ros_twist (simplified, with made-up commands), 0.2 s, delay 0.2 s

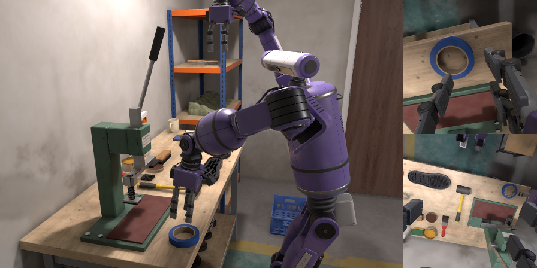R 335 47 654, 0 0 -100, 0 100 0, 128. L 386 414 149, 16 0 -99, -1 100 0, 55. Camera 68 1318 718, 26 -92 -30, -96 -26 -2

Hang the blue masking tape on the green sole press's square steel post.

right_twist: {linear: {x: 0.000, y: 0.000, z: 0.000}, angular: {x: 0.00, y: 0.00, z: 0.00}}
right_gripper: {position: 0.128}
left_twist: {linear: {x: 0.002, y: -0.005, z: -0.026}, angular: {x: 0.00, y: 0.00, z: 0.00}}
left_gripper: {position: 0.055}
